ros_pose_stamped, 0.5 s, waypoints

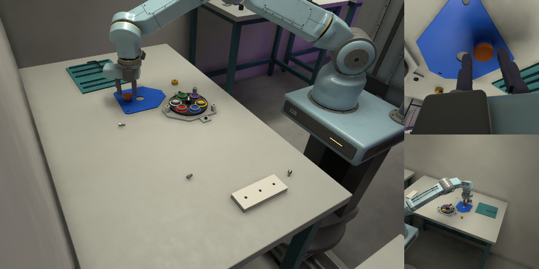R 651 -308 39, 0 0 -100, 87 -50 0, 35. Base. Camera 924 502 543, -44 -65 -62, -85 52 6
pose: {position: {x: 0.6512, y: -0.3084, z: 0.0388}, orientation: {x: 0.866, y: 0.500, z: -0.001, w: 0.002}}
gripper: {position: 0.0348}
base: {forward: 0.0000, left: 0.0000, turn_left: 0.000}

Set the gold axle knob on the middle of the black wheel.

pose: {position: {x: 0.5737, y: -0.3251, z: 0.0629}, orientation: {x: 0.866, y: 0.500, z: -0.001, w: 0.002}}
gripper: {position: 0.0308}
